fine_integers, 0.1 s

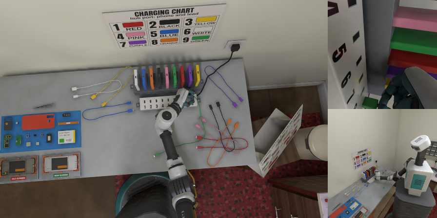R 512 -494 884, -25 -81 -54, 94 -34 8, 0, tips 17 41 106, 20 50 107, 7 45 63, -10 43 56, -22 42 51. Base. Camera 326 -254 2091, 16 -6 -99, -42 -91 -1
51151,-49447,88354,19291,12940,-9864,0,1734,4076,10602,1953,4975,10712,686,4487,6251,-999,4307,5593,-2187,4165,5096,0,0,0

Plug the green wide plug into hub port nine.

51178,-49482,88422,19255,12912,-9904,21,1785,3827,10449,1854,5529,10561,586,4336,7064,-998,4095,6157,-2139,3957,5553,-4,-7,-1
